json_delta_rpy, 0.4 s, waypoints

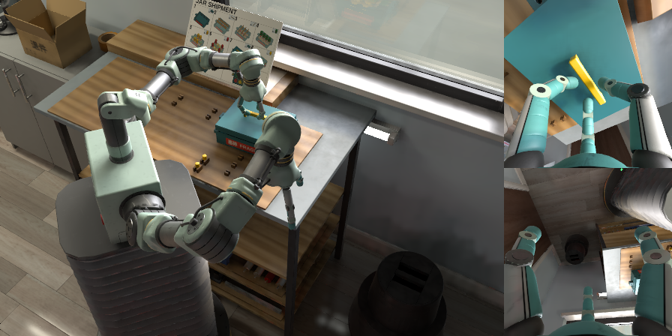R 375 -313 1276, 0 0 -100, 0 100 0, 142, tips 0 -82 147, 71 41 147, -71 41 147. L 522 321 1023, 8 7 -99, 74 67 11, 36, tips 0 26 147, 22 -13 147, -22 -13 147. Base. Camera 36 -1167 2340, 21 66 -72, 95 -32 -2

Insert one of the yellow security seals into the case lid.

{"right": {"position": {"x": 2.2, "y": -5.7, "z": -2.3}, "rotation": {"roll": 0.3, "pitch": 0.1, "yaw": 0.0}}, "left": {"position": {"x": 1.8, "y": -4.7, "z": 0.5}, "rotation": {"roll": 0.3, "pitch": 0.1, "yaw": 0.0}, "thumb": {"thumb_x": 0.0, "thumb_y": 0.1, "thumb_z": -0.5}, "index": {"index_x": -0.1, "index_y": 0.2, "index_z": 0.0}, "middle": {"middle_x": 0.5, "middle_y": 0.0, "middle_z": -0.8}}, "base": {"forward": 18.3, "left": -70.6, "turn_left": -0.1}}
